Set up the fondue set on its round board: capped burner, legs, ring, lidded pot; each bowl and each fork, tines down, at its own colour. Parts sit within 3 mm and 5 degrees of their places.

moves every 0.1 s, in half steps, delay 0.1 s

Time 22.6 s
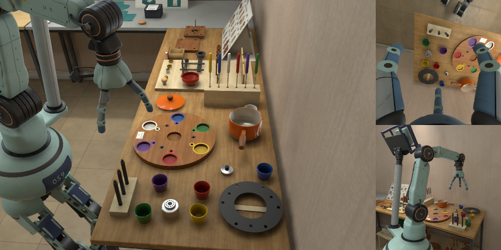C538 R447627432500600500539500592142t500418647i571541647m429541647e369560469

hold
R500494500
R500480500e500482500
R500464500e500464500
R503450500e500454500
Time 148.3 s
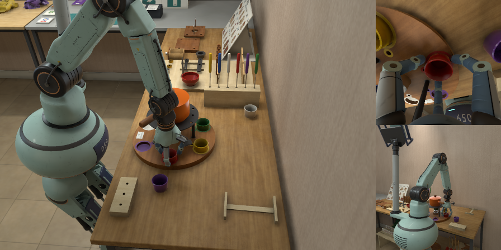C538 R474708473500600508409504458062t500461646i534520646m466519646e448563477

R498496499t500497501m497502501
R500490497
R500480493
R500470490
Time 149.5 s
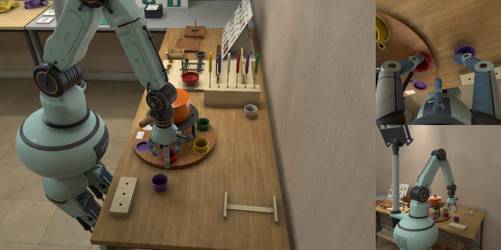C538 R472696458498600502421499439069t500458647i537521646m463521647e438556474

R480498449489470505500
R484504454492472504500
R488508465495478504500i501501500
R493510478495486504500
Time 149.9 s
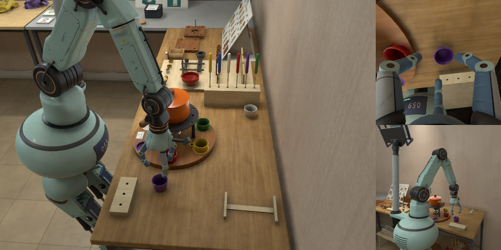C538 R468695447495600494437492422075t500454647i539523647m461523647e436556471

R497508490
hold
hold
hold
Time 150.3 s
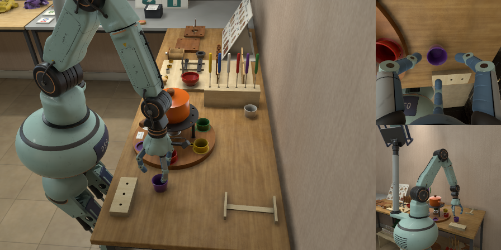C538 R467697444494599492443490419076t500454647i539523647m460523647e437557470

R500514500
R500530500
R498544499
R500550497
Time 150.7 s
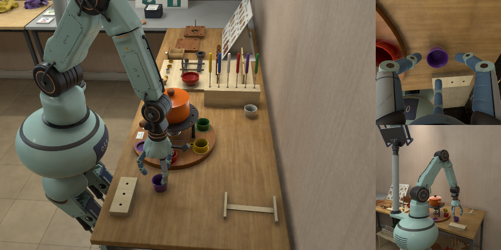C538 R467701444494599492442490419076t500454647i539523647m460523647e440559469

R500546500
R500532500497498500500
R500516500
R500504500500500500500
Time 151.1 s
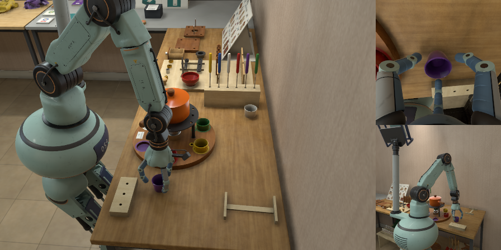C538 R467710443494599491443489418076t500454647i539523647m460523647e446565465

hold
Rt500506500i495497500m505497500
Rt500512500i490494500m510494500
Rt500512500i490494500m510494500
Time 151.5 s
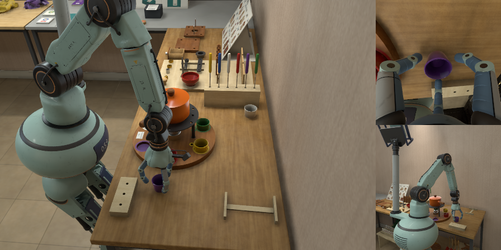C538 R467710443494599491443489419071t500457647i537522647m462522647e446566465

Rt500512500i489493500m511494500
Rt500504499i496497499m504498499
Rt500509497i489494496m510494496
Rt500514495i482489492m517490493
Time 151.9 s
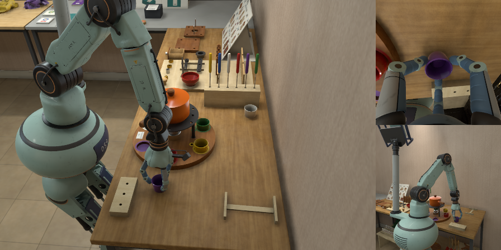C538 R467710443494599491443489419050t500467647i529517647m472517647e446566465

Rt500517494i479488491m520488492
Rm519489492
hold
hold
R497488498500496500500
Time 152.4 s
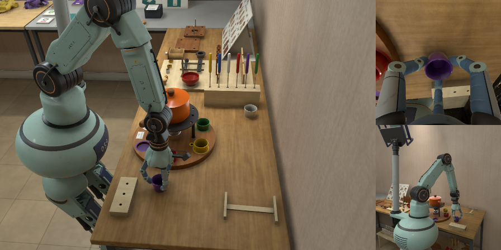C538 R467710443494599491443489419047t500469646i527516646m473516646e446566465

R492478494500490500500
R480474483503480500500
R471476472504470501500
R464480467503466502500
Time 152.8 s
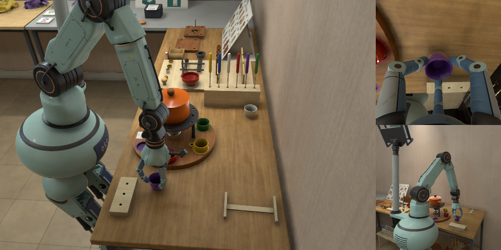C538 R464705441495600492452490413047t500469646i527516646m473516646e443563465

R461482465503464502500
R461484465504462501500
R460484464504460501500
R460484464502460501500
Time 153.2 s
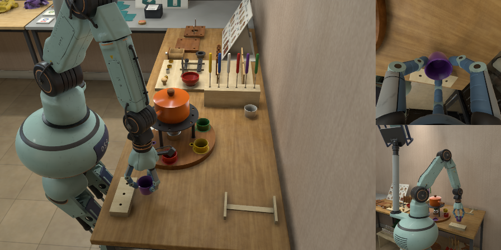C538 R456702433496600493478493403047t500469646i527516646m473516646e436559461

R460486464502462501500
R460488464502462501500
R458490463502460501500
R458490463503460500500
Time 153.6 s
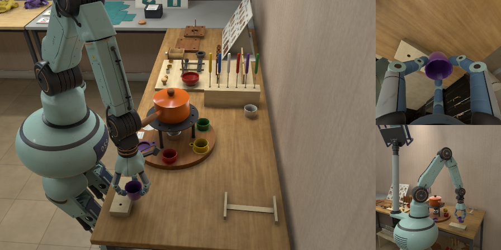C538 R446698425498600494511495401047t500469646i527516646m473516646e428556457

R458492465503462500500i481487491
R457494464502462501500
R457496464502462501500
R457498464502460501500
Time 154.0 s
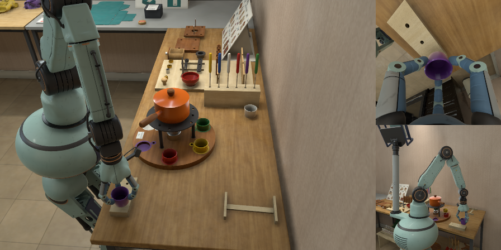C538 R436697417500600496538497408046t500469646i527515646m473516646e422555452

R454500465502460501500
R456500466501462498500
R456502466501462498500
R454502467500460500500
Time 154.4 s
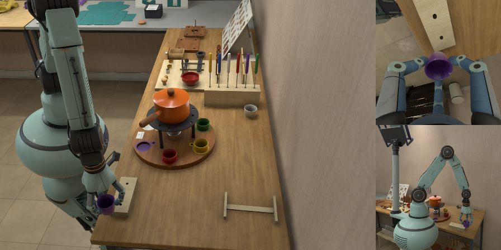C538 R428697410501600498560497420046t500469646i527515646m473516646e418556448

R456500466500460500500
R456498466500462500500
R454498467500462500500
R454496467500462500500
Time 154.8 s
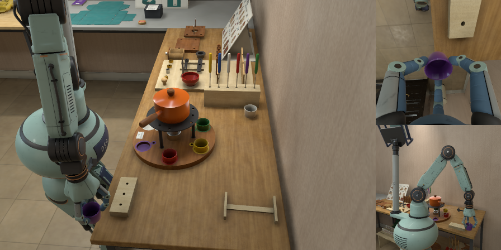C538 R417697402503600499583497444046t500469646i527515646m473516646e411557442

R454496467501462498500
R454496467500462497500
R456496469498462499500
R456494469498462499500
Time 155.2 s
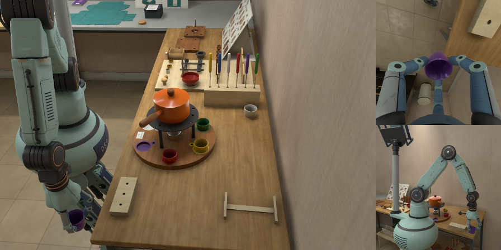C538 R409696396505600500594496466046t500469646i527515646m473516646e406558439

R459496471500466500500
R469500478500474500500
R480502486500482500500
R490502493500490500500
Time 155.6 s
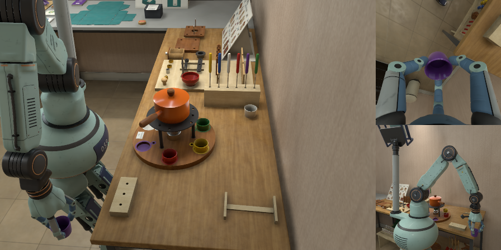C538 R401696390505600502599495490046t500469646i527515646m473516646e400560435

hold
hold
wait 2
B500503500
Ri480489492m517489493 B500508500
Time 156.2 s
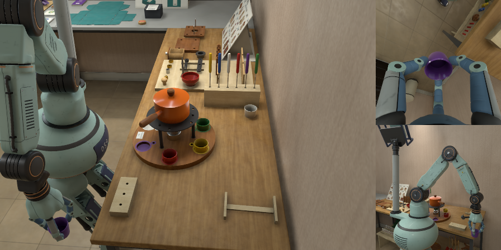C538 R400696390505600502600495491046t500469646i527515646m473516646e400560435

B501513500
B502517500
B502521500
B502524500
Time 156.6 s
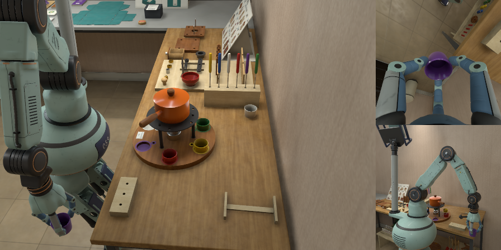C538 R401696395505600502600495491046t500469646i527516646m473515646e401560440

B502527500
B503530500
B503533500
B503534500
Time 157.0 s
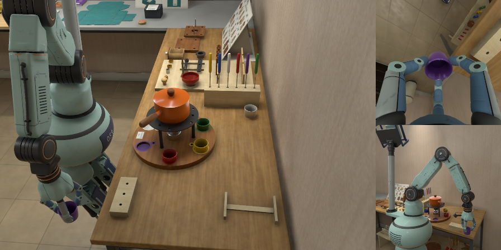C538 R403696408505600502599495491046t500469646i527516646m473515646e404560455

Rt500517494i481487492m518489493 B503536500
B504538500
B504538500
B504538500
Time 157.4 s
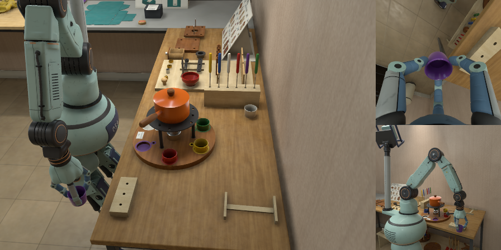C538 R406696422505600502599495491046t500469646i527516646m473515646e406560466

B503537500
B503537500
B503535500
B503533500
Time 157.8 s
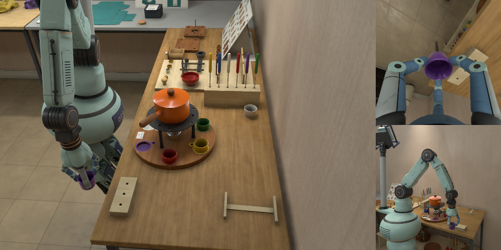C538 R409696438505600502600495491046t500469646i527516646m473515646e409560483

B503531500
B503529500
B502526500
B502522500
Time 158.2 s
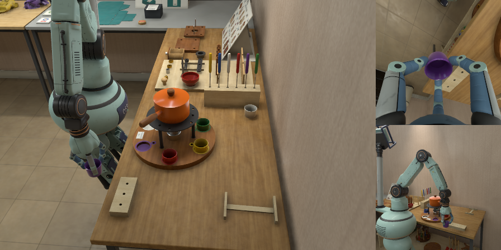C538 R411696452505600502600495491046t500469646i527516646m473515646e411560496

B502518500
B501514500
B501510500
B501506500
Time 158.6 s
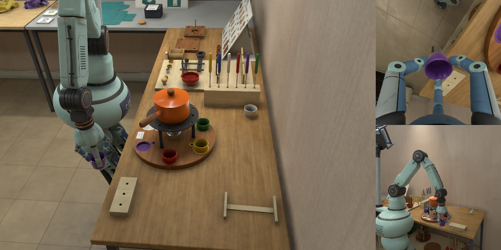C538 R413696460505600501600495491046t500469646i527516646m473515646e413560505

hold
B500501500
B500501500
B500503500
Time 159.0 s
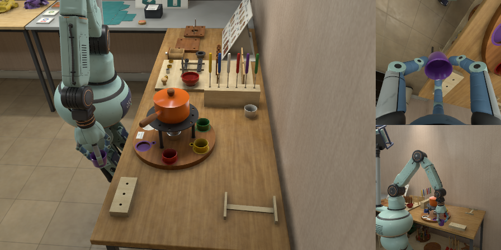C538 R413696461505600502600495491046t500469646i527516646m473515646e413560506

B500504500
B500505500
B501505500
B501506500
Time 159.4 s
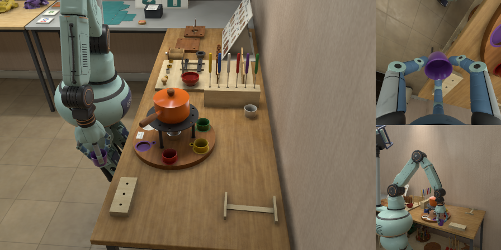C538 R413696463505600502600495491046t500469646i527516646m473515646e413560508

B501507500
B500507500
B500508500
B501509500
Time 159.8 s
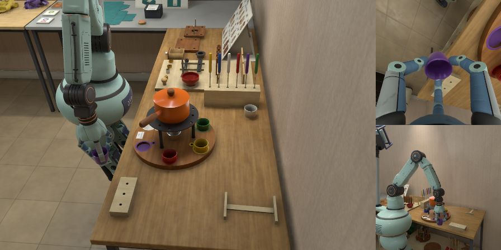C538 R414696466505600502600495491046t500469646i527516646m473515646e414560510

B501509500
B501509500
B501510500
B501511500
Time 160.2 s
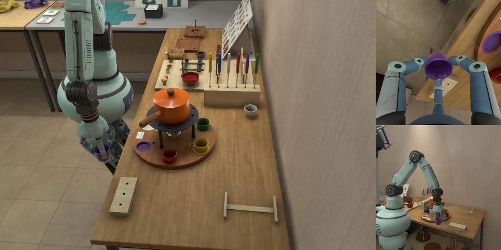C538 R415696470505600502600495491046t500469646i527516646m473515646e415560514

B501511500
B501510500
B501510500
B501511500
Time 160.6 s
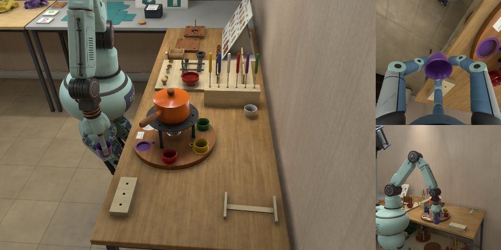C538 R416696474505600501600495491046t500469646i527516646m473515646e415560519

B501511500
B501511500
B501510500
B501509500
